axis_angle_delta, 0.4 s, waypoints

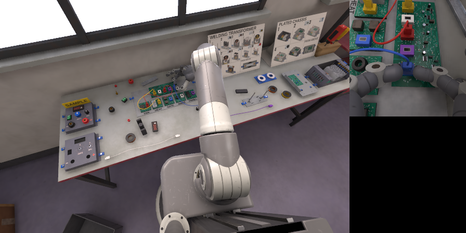R 710 52 38, -12 72 -69, 98 17 1, 14, tips 0 -19 159, 30 95 176, 0 18 161, -30 95 176. Base. Camera 6 148 852, 49 -7 -87, -13 -99 0

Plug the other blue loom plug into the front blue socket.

position: 0.2 -1.6 2.2; gripper: 2.5; thumb: 0.0 -0.5 0.0; index: 0.0 2.6 -1.6; middle: 0.0 0.5 0.0; ring: 0.0 2.8 -1.7
base: 0.0 0.0 0.0
